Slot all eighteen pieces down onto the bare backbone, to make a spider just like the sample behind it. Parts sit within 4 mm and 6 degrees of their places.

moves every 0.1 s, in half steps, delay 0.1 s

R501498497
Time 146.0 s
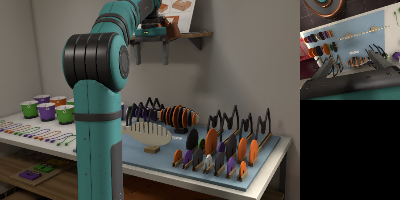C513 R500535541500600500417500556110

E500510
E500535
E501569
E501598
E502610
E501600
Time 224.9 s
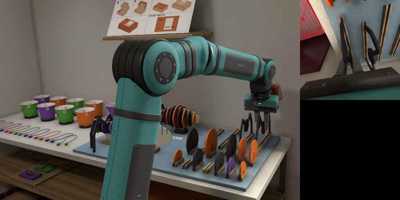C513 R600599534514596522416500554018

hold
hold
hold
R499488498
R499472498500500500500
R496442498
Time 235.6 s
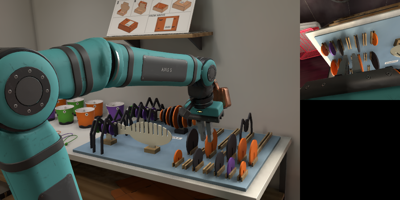C513 R543591485513596523416499554013

R567532450
R541534468
R520532484
R507522493
hold
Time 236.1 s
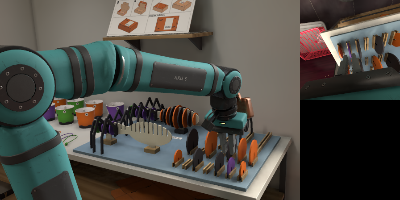C513 R555597475514596523416499554013

hold
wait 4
R497498499
R496500501
hold
hold
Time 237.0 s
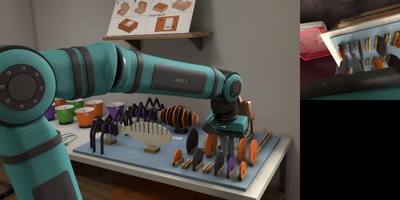C513 R555599475514596523416500554013

hold
hold
R499508498500500500506
R499518498
R499532498
R499538498
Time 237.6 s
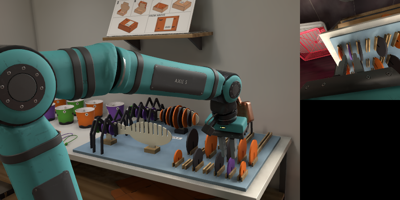C513 R555600475514596523416500554019

R499536498
R499528498
R499516498
hold
hold
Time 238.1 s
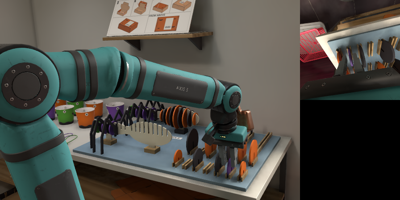C513 R555607475514596522416500554019

hold
hold
R499498498500500500482
hold
hold
hold
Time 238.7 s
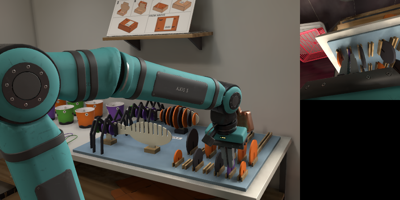C513 R555607475514596523416500554005

R499490498
R499474498
R497442499
R497406502
R483380511
R463370527
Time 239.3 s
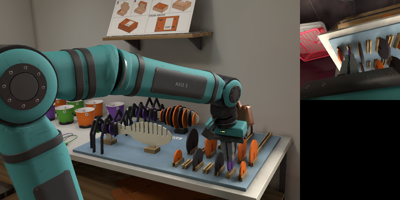C513 R555601475514596522416500554004

R436380545
R412398562
R395422573500500500500
R384442583
R378460587
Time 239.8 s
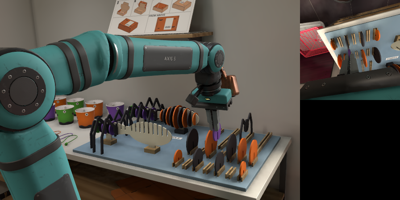C513 R544579484514596522416500554004

R376472591
R371482592
R372490593
R371496592
R372500593
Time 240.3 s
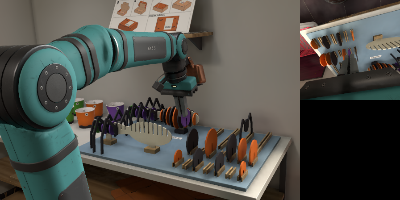C513 R521573503515596522416501554004

R371502592
R371504594
R371506594
R372506593
R371506592
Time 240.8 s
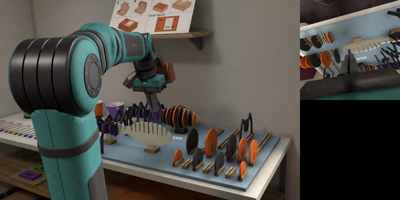C513 R500573520515596522416501554004

R371506592
R375506589
R381510588
R396518575
R417526559
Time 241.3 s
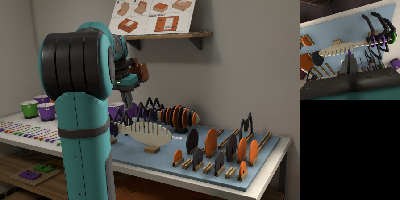C513 R475574542515596522416501554004

R444532538
R470532520
R488530508
R497522502
R499512498
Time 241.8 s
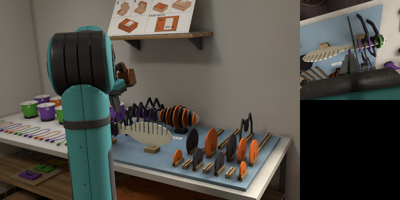C513 R464580551514596522416500554004

hold
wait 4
R502496496
hold
hold
R502504496
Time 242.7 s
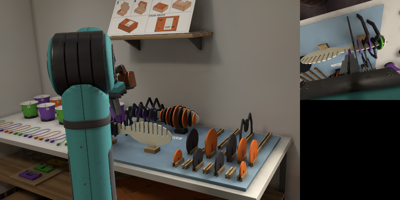C513 R464582551514596522416500554004

R502514496
R502524496
R501532497
R501536497
R501540497
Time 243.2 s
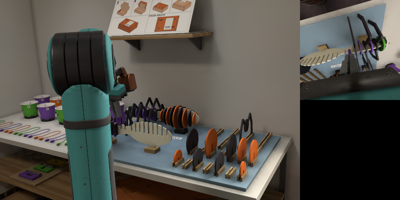C513 R464585551514596522416500554004

R501542497
R501542497
R501536497
R501528497
R502518496
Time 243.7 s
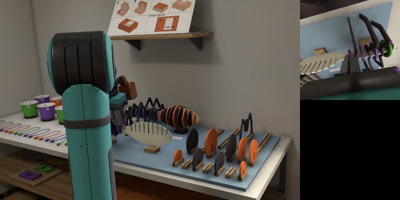C513 R464594551514596522416500554004

hold
R504500495
hold
hold
hold
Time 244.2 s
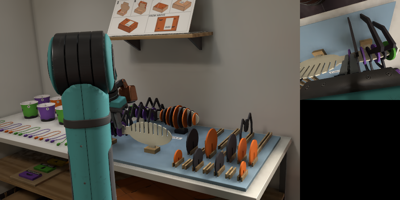C513 R464596551514596523416500554004

R502498496500502500510
R502498496500502500509
hold
hold
R501488497
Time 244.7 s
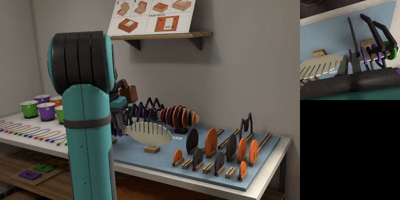C513 R465596550514596523416500554013

R501474497
R501446497
R502416499
R512398497
R529396497
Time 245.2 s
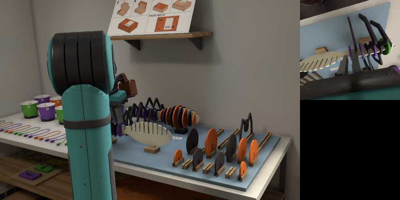C513 R465588550514596522416500554013

R561414497
R595436498
R623460497
R640478497
R646492495
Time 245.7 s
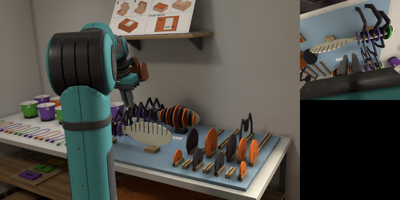C513 R476575550514596522416499554013

R649504496499500498500
R649510496
R652514496
R651514495
R649516496
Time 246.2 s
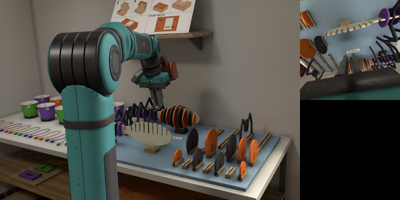C513 R508576548514597522416500554013

R648516494
R649516496
R649516496
R649514496
R649514496
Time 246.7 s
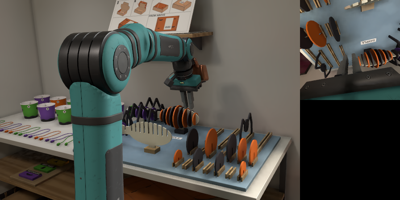C513 R537579546514597522416500554013

R649514496
R649516496
R649514496
R646514495
R638514497
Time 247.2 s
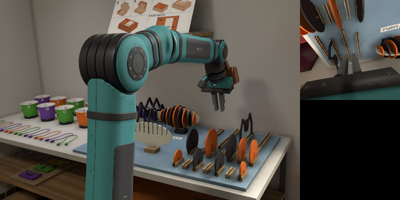C513 R565582543514597522416500554013

R620514496
R594516497
R563520496
R535522498
R513520498
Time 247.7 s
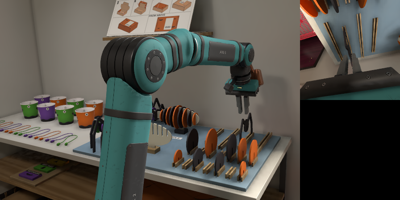C513 R585586542514597522416500554013

R503516498
R499510498
hold
hold
hold
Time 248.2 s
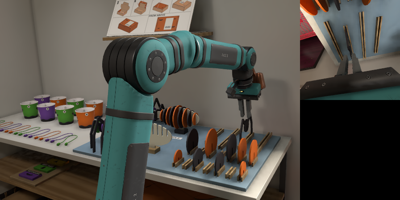C513 R587589542514597522416500554013

hold
hold
R497498499
R496498501
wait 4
R500508500500500500505
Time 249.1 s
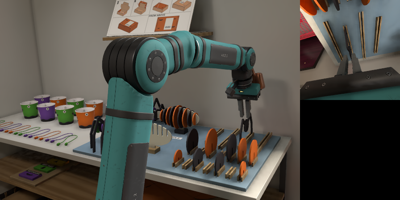C513 R587589542514597522416500554013

R498520501
R498540501
R497550499
R499548498
R499536498
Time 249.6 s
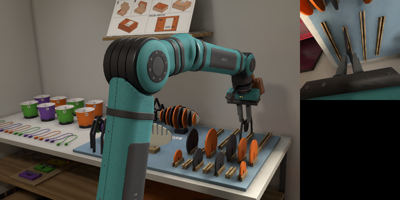C513 R587595542514597522416500554018

R499520498
hold
R499500498
hold
hold
R499498498500500500482
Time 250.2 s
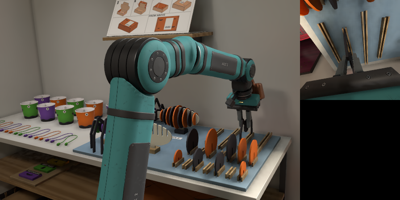C513 R587599542514597522416500554018

hold
hold
hold
R499490498
R499474498
R497446499
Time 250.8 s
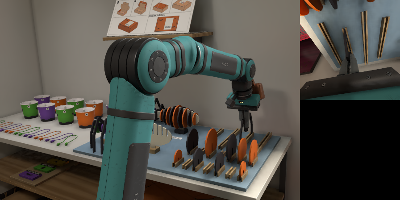C513 R587599542514597522416500554005

R494412499
R479388497
R456378499
R426386497
R397402497
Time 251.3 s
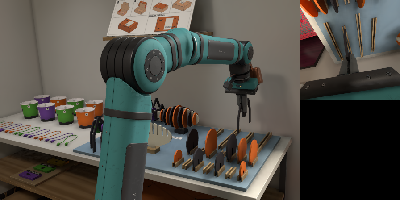C513 R585584542514597522416500554005

R377422496
R365442497
R358458497
R354468497
R351476497
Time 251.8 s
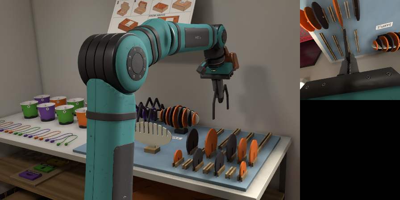C513 R559569544515597522416501554005

R350482495
R350488495
R350492495
R350496495
R351496497
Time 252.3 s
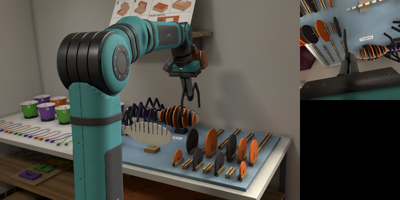C513 R531566545515597522416501554005

R350498495
R351500497
R350502495
R352508496
R352516496
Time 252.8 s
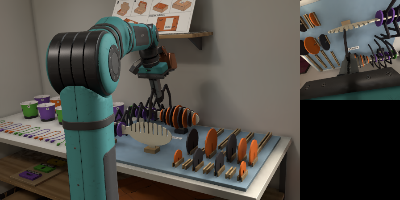C513 R504566546515597522416501554005

R355526496
R364540495
R383552495
R407562495
R435570496
